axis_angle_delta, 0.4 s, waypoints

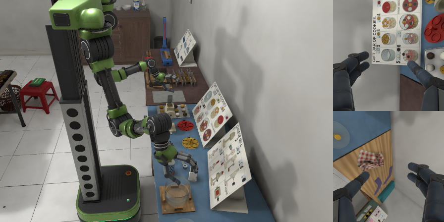R 432 -694 1168, 66 -43 -61, 68 0 74, 77, tips 0 -48 146, 12 47 147, -12 47 147. L 519 230 1040, 86 -40 -31, -31 7 -95, 77, tips 0 48 146, 12 -47 147, -12 -47 147. Base. Camera 256 -1361 1961, 11 81 -58, 99 -11 3

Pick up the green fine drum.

right position: 4.7 14.8 -7.3; rotation: 0.69 -0.45 -0.57 28.0; gripper: 7.8; thumb: 0.0 -0.1 0.0; index: 0.0 0.1 0.0; middle: 0.0 0.1 0.0
left position: 0.0 0.0 0.0; gripper: 7.8; thumb: 0.0 0.0 0.0; index: 0.0 0.0 0.0; middle: 0.0 0.0 0.0
base: 0.0 0.0 0.0
